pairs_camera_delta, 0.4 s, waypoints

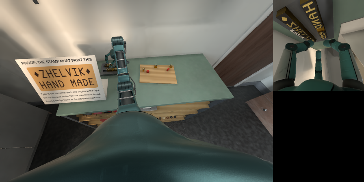R -209 -219 724, -62 34 70, -56 42 -71, 31, tips 0 -24 152, 21 12 153, -19 11 152. Base. Camera 599, 0 -51 -86

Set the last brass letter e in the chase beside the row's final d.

position x=+58 y=-27 z=+8 rotation rx=-12.8 ry=+2.8 rz=+28.6 grip=+1 thumb thumb_x=+0 thumb_y=+0 thumb_z=+1 index index_x=+0 index_y=+0 index_z=+0 middle middle_x=-2 middle_y=+1 middle_z=+1
